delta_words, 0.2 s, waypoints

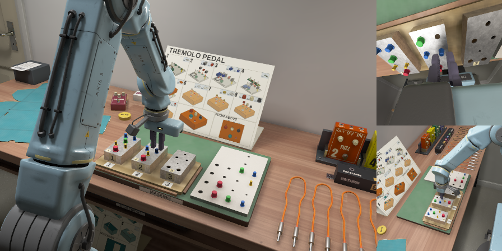R -64 488 784, 0 100 1, 92 0 -40, 13. Base. Camera 1441, 3 47 88, 100 -6 0

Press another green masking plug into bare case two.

R right 28 up 15 near 3 tipaway 0 B500500500
